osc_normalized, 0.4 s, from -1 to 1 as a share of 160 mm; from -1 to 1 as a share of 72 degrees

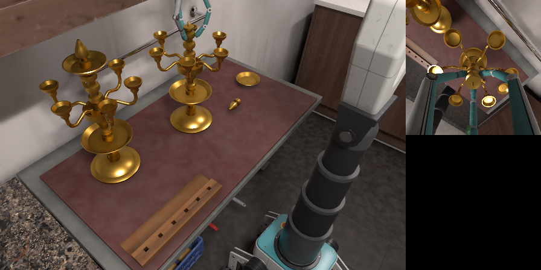R 522 114 361, 0 0 -100, 28 -96 0, 33, tips 0 -23 198, 20 11 198, -20 12 199. Base. Camera -116 705 791, 50 -51 -70, -71 -70 1

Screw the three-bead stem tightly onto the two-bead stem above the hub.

[-0.001, -0.002, 0.001, 0.001, 0.001, 0.160, 0.58, 0.000, -0.119, 0.034, 0.147, 0.073, 0.051, -0.134, 0.104, 0.051, 0.000, 0.000, 0.000]
